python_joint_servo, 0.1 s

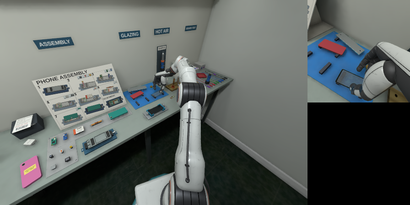R joints 23 43 56 16 83 -77, 767 -129 55, -12 25 -96, 90 43 0, 25, tips 21 34 176, 21 99 178, 9 62 106, -14 57 94, -31 56 84. Torso joints 329. Camera 23 131 581, 73 -22 -65, -29 -96 0
arm.servo_j([0.407, 0.749, 0.983, 0.279, 1.442, -1.351])
arm.gripper.move(0.025)
arm.move_thumb(0.021, 0.034, 0.176)
arm.move_index(0.021, 0.099, 0.178)
arm.move_middle(0.009, 0.062, 0.106)
arm.move_ring(-0.014, 0.057, 0.094)
arm.move_little(-0.031, 0.056, 0.084)
torso.move(0.329)

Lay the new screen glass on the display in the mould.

arm.servo_j([0.407, 0.750, 0.981, 0.278, 1.443, -1.350])
arm.move_middle(0.009, 0.061, 0.105)
arm.move_little(-0.031, 0.056, 0.083)
